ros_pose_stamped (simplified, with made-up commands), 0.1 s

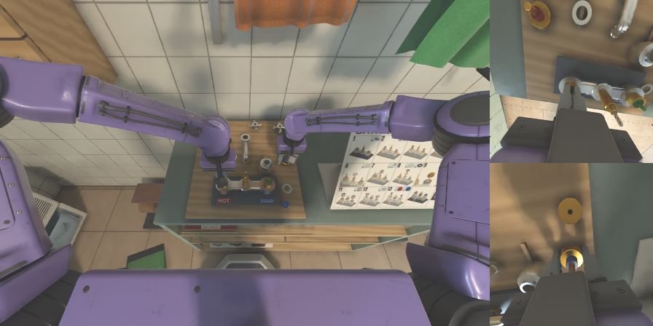R 520 -162 27, 0 0 -100, 0 -100 0, 42. L 402 73 107, 0 0 -100, 0 -100 0, 7. Base. Head 0 57. Camera 120 0 629, 54 0 -84, 0 -100 0
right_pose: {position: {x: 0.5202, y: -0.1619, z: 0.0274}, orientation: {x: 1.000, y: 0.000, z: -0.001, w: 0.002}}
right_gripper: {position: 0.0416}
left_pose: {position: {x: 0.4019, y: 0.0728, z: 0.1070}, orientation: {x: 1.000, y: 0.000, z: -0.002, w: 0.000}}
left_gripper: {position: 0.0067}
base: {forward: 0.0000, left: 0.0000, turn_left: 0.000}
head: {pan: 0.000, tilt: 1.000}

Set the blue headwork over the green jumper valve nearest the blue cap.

right_pose: {position: {x: 0.5201, y: -0.1616, z: 0.0275}, orientation: {x: 1.000, y: 0.000, z: -0.001, w: 0.002}}
right_gripper: {position: 0.0277}
left_pose: {position: {x: 0.4020, y: 0.0728, z: 0.1053}, orientation: {x: 1.000, y: 0.000, z: -0.001, w: 0.001}}
left_gripper: {position: 0.0000}
base: {forward: 0.0001, left: 0.0000, turn_left: 0.000}
